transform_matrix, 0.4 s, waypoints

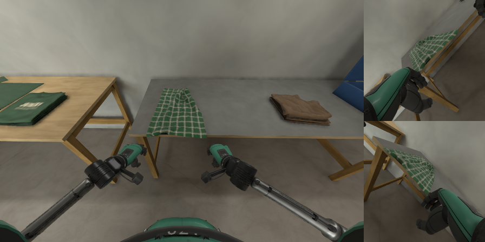R 382 -140 53, 22 0 -98, 96 20 21, 34, tips 15 22 125, 21 71 125, 4 72 125, -12 72 122, -28 74 109. L 382 191 52, 21 -1 -98, -94 27 -21, 34, tips 15 -22 125, 21 -71 125, 4 -72 125, -13 -72 122, -27 -74 109. Base. Head 0 42. Camera 108 0 578, 70 0 -71, 0 -100 0
right matrix: -0.196 0.956 0.218 0.382 0.980 0.201 0.001 -0.140 -0.043 0.214 -0.976 0.053; gripper: 0.034; thumb: 0.015 0.022 0.125; index: 0.021 0.071 0.125; middle: 0.004 0.072 0.125; ring: -0.012 0.072 0.122; little: -0.028 0.074 0.109
left matrix: -0.269 -0.939 0.213 0.382 -0.962 0.274 -0.007 0.191 -0.052 -0.207 -0.977 0.052; gripper: 0.034; thumb: 0.015 -0.022 0.125; index: 0.021 -0.071 0.125; middle: 0.004 -0.072 0.125; ring: -0.013 -0.072 0.122; little: -0.027 -0.074 0.109
base: 0.000 0.000 0.000
head: 0.001 0.733

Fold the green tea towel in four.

right matrix: -0.168 0.752 0.638 0.438 0.986 0.130 0.107 -0.135 -0.002 0.647 -0.763 0.032; index: 0.021 0.071 0.126
left matrix: -0.177 -0.760 0.625 0.437 -0.984 0.141 -0.107 0.191 -0.007 -0.634 -0.773 0.028; ring: -0.012 -0.071 0.121
head: -0.001 0.733
